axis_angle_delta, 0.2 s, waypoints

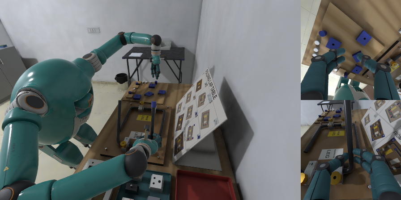R 548 -154 74, 2 87 -49, 100 -2 1, 7, tips 0 -12 145, 12 12 146, -12 12 146. L 483 369 124, 0 -11 -99, 50 -86 10, 28, tips 0 23 146, 12 -22 146, -12 -22 147. Base. Camera 647 -591 563, -18 82 -55, 98 19 -4

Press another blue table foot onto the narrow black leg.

right position: -0.1 0.0 0.1; rotation: -0.01 0.16 0.99 0.1; gripper: 0.0; thumb: 0.0 2.1 -1.1; index: 0.0 -1.7 -0.8; middle: 0.0 -1.6 -0.7
left position: -0.9 4.9 -1.2; rotation: 0.70 0.07 0.71 4.9; gripper: 2.8; thumb: 0.0 0.0 -0.1; index: 0.0 -0.1 0.0; middle: 0.0 -0.1 -0.1
base: 0.0 0.0 0.0
